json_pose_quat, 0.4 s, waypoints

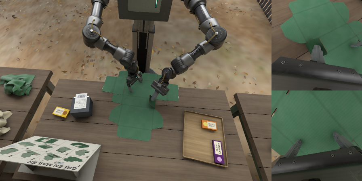R 497 -18 816, 12 18 -98, 82 -57 0, 109. L 618 108 856, 47 -39 -79, -68 -74 -4, 0. Base. Camera 1091 24 1690, -54 -4 -84, -9 100 1
{"right": {"position": [0.497, -0.018, 0.816], "rotation": [0.051, -0.879, -0.463, -0.096], "gripper": 0.109}, "left": {"position": [0.618, 0.108, 0.856], "rotation": [0.099, 0.880, -0.350, 0.305], "gripper": 0.000}, "base": [0.000, 0.000, 0.000]}

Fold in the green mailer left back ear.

{"right": {"position": [0.497, -0.017, 0.802], "gripper": 0.110}, "left": {"position": [0.619, 0.080, 0.820], "rotation": [0.114, 0.880, -0.365, 0.281]}}
